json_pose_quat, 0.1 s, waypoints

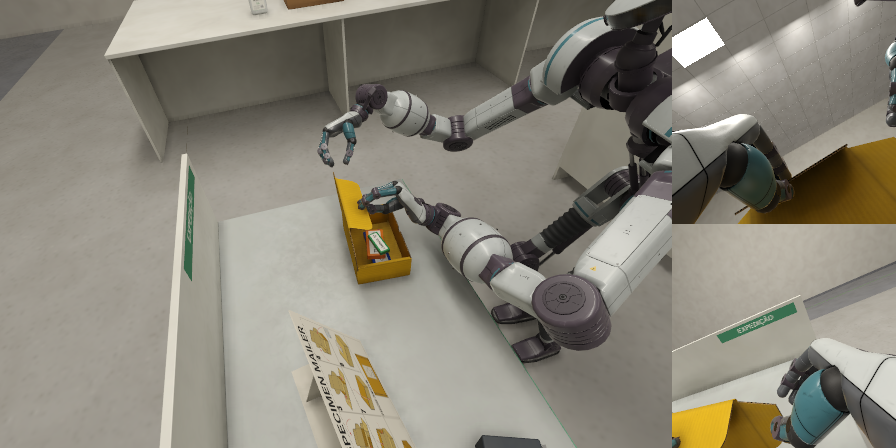R 812 -218 225, 15 81 -57, 99 -17 1, 28, tips 21 34 153, 30 82 154, 6 82 154. L 771 -2 209, 100 1 -10, -10 0 -100, 2, tips 21 -48 153, 26 -69 155, 7 -71 156. Base. Camera 914 740 904, -5 -70 -71, -98 15 -8
{"right": {"position": [0.812, -0.218, 0.225], "rotation": [0.294, -0.676, -0.573, -0.357], "gripper": 0.028, "thumb": [0.021, 0.034, 0.153], "index": [0.030, 0.082, 0.154], "middle": [0.006, 0.082, 0.154]}, "left": {"position": [0.771, -0.002, 0.209], "rotation": [0.478, -0.526, 0.522, -0.472], "gripper": 0.002, "thumb": [0.021, -0.048, 0.153], "index": [0.026, -0.069, 0.155], "middle": [0.007, -0.071, 0.156]}, "base": [0.000, 0.000, 0.000]}

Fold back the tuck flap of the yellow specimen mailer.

{"right": {"position": [0.814, -0.218, 0.224], "rotation": [0.295, -0.676, -0.573, -0.357], "thumb": [0.022, 0.033, 0.153], "index": [0.030, 0.083, 0.154]}, "left": {"position": [0.779, 0.000, 0.192], "rotation": [0.475, -0.528, 0.524, -0.470], "gripper": 0.000, "thumb": [0.026, -0.080, 0.139], "index": [0.029, -0.048, 0.146], "middle": [0.007, -0.054, 0.149]}}
